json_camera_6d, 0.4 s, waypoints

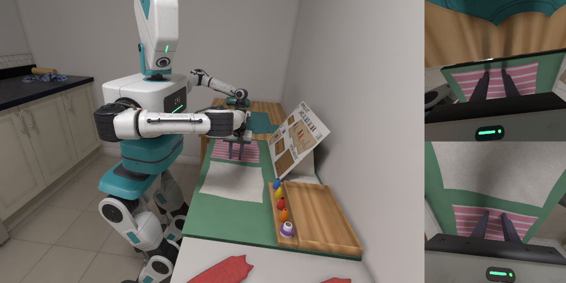R 116 76 1113, 0 72 70, -99 -10 10, 36. L 145 -19 1308, -8 96 26, 99 10 -9, 36. Base. Camera 577, 5 -89 -45
{"right": {"position": [0.116, 0.076, 1.113], "rotation": [-0.140, 0.690, -0.710, -0.990, -0.101, 0.097], "gripper": 0.036}, "left": {"position": [0.145, -0.019, 1.308], "rotation": [0.111, -0.246, 0.963, 0.991, 0.104, -0.088], "gripper": 0.036}, "base": [0.000, 0.000, 0.000]}

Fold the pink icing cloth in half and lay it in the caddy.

{"right": {"position": [0.116, 0.077, 1.113], "rotation": [-0.140, 0.690, -0.710, -0.990, -0.100, 0.098], "gripper": 0.026}, "left": {"position": [0.145, -0.019, 1.309], "rotation": [0.111, -0.246, 0.963, 0.991, 0.103, -0.088], "gripper": 0.026}, "base": [0.000, 0.000, 0.000]}
